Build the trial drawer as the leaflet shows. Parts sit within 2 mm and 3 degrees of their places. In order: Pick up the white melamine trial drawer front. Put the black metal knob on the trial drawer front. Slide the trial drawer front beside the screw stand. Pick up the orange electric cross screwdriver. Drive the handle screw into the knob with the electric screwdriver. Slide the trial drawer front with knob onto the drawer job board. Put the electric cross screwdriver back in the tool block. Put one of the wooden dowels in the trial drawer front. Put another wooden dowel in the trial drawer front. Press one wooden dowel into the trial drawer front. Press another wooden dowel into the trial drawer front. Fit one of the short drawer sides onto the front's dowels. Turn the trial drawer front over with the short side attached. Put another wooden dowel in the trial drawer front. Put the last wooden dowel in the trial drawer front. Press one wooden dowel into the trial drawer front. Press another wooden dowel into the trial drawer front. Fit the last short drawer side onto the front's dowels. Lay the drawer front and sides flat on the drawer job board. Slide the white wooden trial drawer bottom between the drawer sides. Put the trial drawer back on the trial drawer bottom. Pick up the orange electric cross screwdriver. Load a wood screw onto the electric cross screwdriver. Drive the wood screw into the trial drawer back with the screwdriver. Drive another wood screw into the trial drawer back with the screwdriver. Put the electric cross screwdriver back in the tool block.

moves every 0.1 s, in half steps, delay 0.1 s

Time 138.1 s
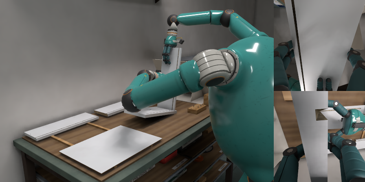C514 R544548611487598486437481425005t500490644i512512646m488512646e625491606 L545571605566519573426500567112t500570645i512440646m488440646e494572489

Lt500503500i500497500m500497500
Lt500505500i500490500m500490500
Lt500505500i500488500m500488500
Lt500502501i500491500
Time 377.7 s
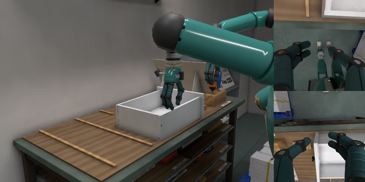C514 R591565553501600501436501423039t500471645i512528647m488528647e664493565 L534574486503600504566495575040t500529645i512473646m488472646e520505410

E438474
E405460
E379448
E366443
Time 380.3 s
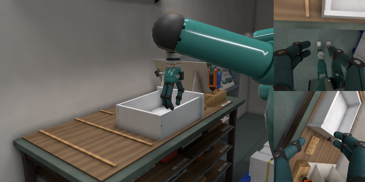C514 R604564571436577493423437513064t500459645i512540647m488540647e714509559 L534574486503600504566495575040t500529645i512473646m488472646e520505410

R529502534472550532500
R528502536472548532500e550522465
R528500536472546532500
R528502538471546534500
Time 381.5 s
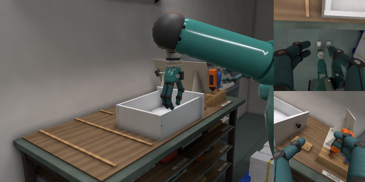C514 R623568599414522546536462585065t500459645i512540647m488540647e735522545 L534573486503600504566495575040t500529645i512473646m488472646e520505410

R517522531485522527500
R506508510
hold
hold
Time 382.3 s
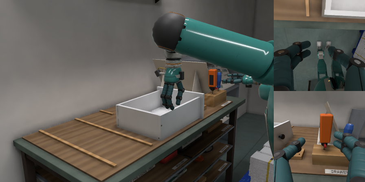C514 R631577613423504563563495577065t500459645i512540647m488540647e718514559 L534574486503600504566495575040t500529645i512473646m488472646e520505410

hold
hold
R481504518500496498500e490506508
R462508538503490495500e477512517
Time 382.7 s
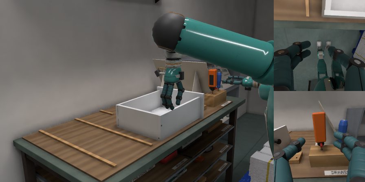C514 R632578615424500565565500576065t500459645i512540647m488540647e713515562 L534573486503600504566495575040t500529645i512473646m488472646e520505410

R457508541504490493500
R460502538503492495500
R459502533e471512518
R460502529e478516515
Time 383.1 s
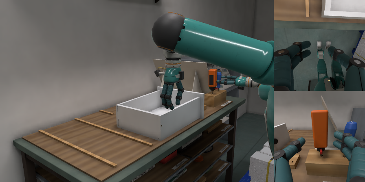C514 R624580623420502560560496580065t500459645i512540647m488540647e707517566 L534574486503600504566495575040t500529645i512473646m488472646e520505410

R462502528e474514512
R465500527500500500500e477514511 Le500502502
R477500517e486510507
Re498504501
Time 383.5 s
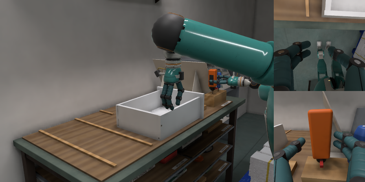C514 R615580629419502559559495581065t500459645i512540647m488540647e702521569 L534574486503600504566495575040t500529645i512473646m488472646e520506410

hold
Rt500504500i500496500m500496500
Rt500505500i500495500m500495500
Rt500505500i500495500
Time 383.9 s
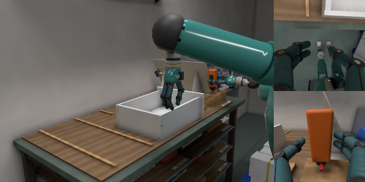C514 R614580630420502559559495580064t500459645i512540647m488540647e701521569 L534574486503600504566495575040t500529645i512473646m488472646e520506410

Rt500505500i500495500m500495500
Rt500505500i500495500m500495500
Rt500505500i500495500m500495500
Rt500505500i500495500m500495500
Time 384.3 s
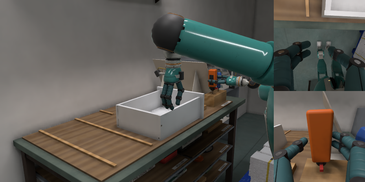C514 R614580630420502559559495580052t500465646i512534647m488534647e701521569 L534574486503600504566495575040t500529645i512473646m488472646e520506410

Rt500505500i500495500m500495500
Rt500505500i500495500m500495500
Rt500505500i500500499m500499500
Rt500505500i500501500
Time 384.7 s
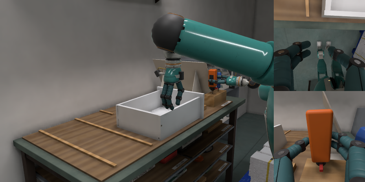C514 R614580630420502559559495580042t500471646i512530647m488530647e701521569 L534574486503600504566495575040t500529645i512473646m488472646e520506410

Rt500502500m500501500
Rt500512496i500488497m500488497
Rt500524490i500477493m500477493
Rt500533484i500469489m500469489
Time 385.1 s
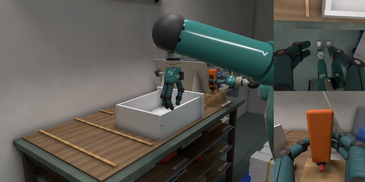C514 R614580630420502559559495580037t500475645i512530646m488529647e701521569 L534574486503600504566495575040t500529645i512473646m488472646e520506410

Ri500471490m500471490
hold
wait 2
R498474500
R497448497
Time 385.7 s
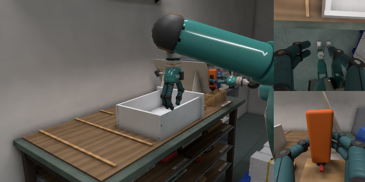C514 R614580630420502559559496580035t500476645i512528646m488528646e701521569 L534574486503600504566495575040t500529645i512473646m488472646e520506410

R497430497
R495434495
R482436488
R467444474500500502500
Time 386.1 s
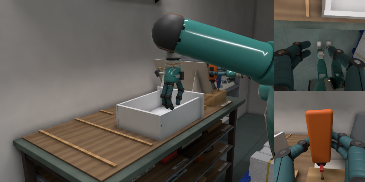C514 R613566629420502560559495580035t500476645i512528646m488528646e708516565 L534574486503600504566495575040t500529645i512473646m488472646e520506410

R447468454497500503500
R432488442
R423498436499498504500e452498521
R421498434e437498524
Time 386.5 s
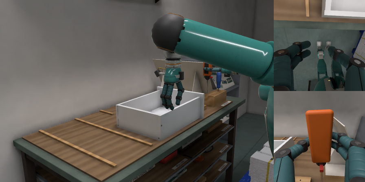C514 R601560619420501559559497580035t500476645i512528646m488528646e707515565 L534574486503600504566495575040t500529645i512473646m488472646e520506410

R423500434499500504500
R429504438
R439514446498500501500
R453526458
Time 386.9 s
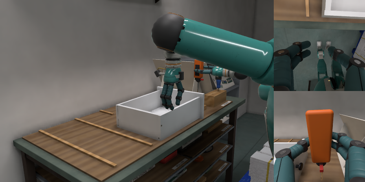C514 R584560605419500559559499581035t500476645i512528646m488528646e693515570 L534574486503600504566495575040t500529645i512473646m488472646e520506410

R475538477e452518511
R491542494e465518508
R500528498
hold
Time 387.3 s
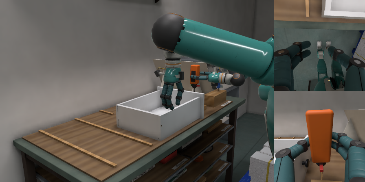C514 R579569600419500559559500581035t500476645i512528646m488528646e683519573 L534574486503600504566495575040t500529645i512473646m488472646e520506410

hold
hold
R500506502
R499510504
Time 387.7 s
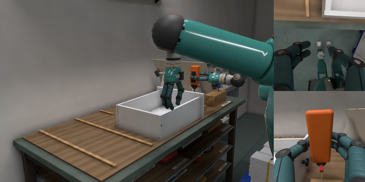C514 R580569600419500559559500581035t500476645i512528646m488528646e682519573 L534574486503600504566495575040t500529645i512473646m488472646e520506410

R500512502
R500512500499500498500
R500512500
R500510500
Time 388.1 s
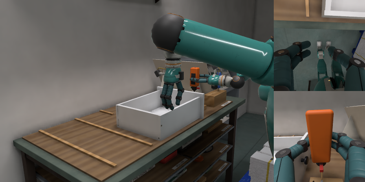C514 R579572601419501559559500581035t500476645i512528646m488528646e681521574 L534574486503600504566495575040t500529645i512473646m488472646e520506410

R500510500
R500510500
R502498500
R502484500
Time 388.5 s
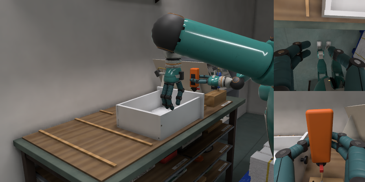C514 R579573601419500559559500581035t500476645i512528646m488528646e680521574 L534574486503600504566495575040t500529645i512473646m488472646e520506410

R500472500
R498462500
R500454498
R500450500
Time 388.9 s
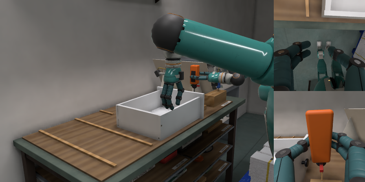C514 R579567601419501559559500581035t500476645i512528646m488528646e683519573 L534574486503600504566495575040t500529645i512473646m488472646e520506410

R500468500
R500488500
Re496494499
hold
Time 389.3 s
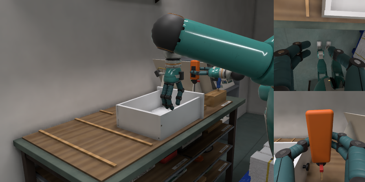C514 R579561601419501559559500581035t500476645i512528646m488528646e687516572 L534574486503600504566495575040t500529645i512473646m488472646e520506410

hold
hold
hold
hold
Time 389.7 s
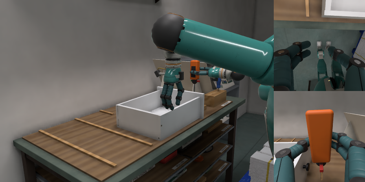C514 R579561601419501559559500581035t500476645i512528646m488528646e686515572 L534574486503600504566495575040t500529645i512473646m488472646e520506410

R502518500
R502536500
R502542500500500502500
R502532500
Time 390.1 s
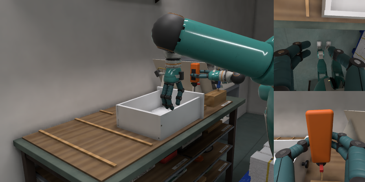C514 R580567601419501559559500581035t500476645i512528646m488528646e685517573 L534574486503600504566495575040t500529645i512473646m488472646e520506410

R502524500
R500516498
R500508498
hold
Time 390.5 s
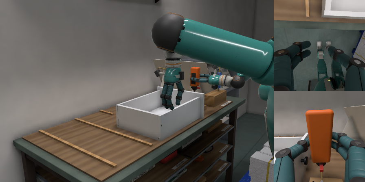C514 R580572601419500559559501581035t500476645i512528646m488528646e682521574 L534574486503600504566495575040t500529645i512473646m488472646e520506410

R500500500
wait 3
R502500499
R502504499
R502506499
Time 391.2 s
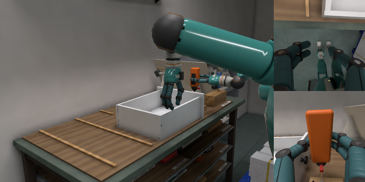C514 R580572601419501559559501581035t500476645i512528646m488528646e682521574 L534574486503600504566495575040t500529645i512473646m488472646e520506410

R500506498
R500504500
R500504500
hold
